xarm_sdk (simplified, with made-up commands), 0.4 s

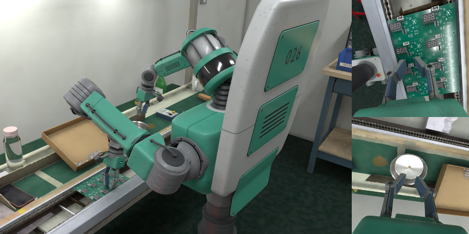R 653 -272 145, 21 1 -98, -2 100 0, 24. L 452 122 10, -1 27 -96, 100 5 0, 21. Base. Camera -516 961 908, 56 -72 -42, -77 -63 6
right.set_servo_cartesian([652.8, -271.9, 144.6, 179.9, 11.9, -178.7])
right.set_gripper_position(177)
left.set_servo_cartesian([452.1, 121.9, 9.8, 179.9, -15.9, 93.2])
left.set_gripper_position(155)
base.move(0.0, 0.0, 0.0)

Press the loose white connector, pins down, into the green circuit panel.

right.set_servo_cartesian([652.8, -271.6, 144.8, 179.9, 11.9, -178.7])
left.set_servo_cartesian([452.2, 122.3, 15.6, 180.0, -15.7, 93.2])
left.set_gripper_position(205)
base.move(0.1, 0.0, 0.0)
